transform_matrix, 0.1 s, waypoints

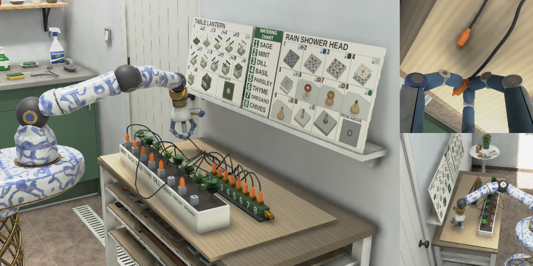R 679 37 919, 14 1 -99, -98 -15 -14, 7, tips 0 -15 132, 8 7 131, -6 8 130. Base. Camera -369 -1752 1623, 51 81 -31, 85 -53 0
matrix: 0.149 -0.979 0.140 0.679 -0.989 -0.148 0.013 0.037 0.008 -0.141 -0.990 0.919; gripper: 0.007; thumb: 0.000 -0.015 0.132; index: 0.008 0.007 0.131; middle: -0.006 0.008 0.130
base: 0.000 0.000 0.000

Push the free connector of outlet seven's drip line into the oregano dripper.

matrix: 0.143 -0.933 0.331 0.673 -0.977 -0.188 -0.106 0.011 0.161 -0.308 -0.938 0.966; gripper: 0.000; thumb: 0.000 -0.003 0.125; index: -0.004 -0.002 0.120; middle: 0.004 -0.003 0.121
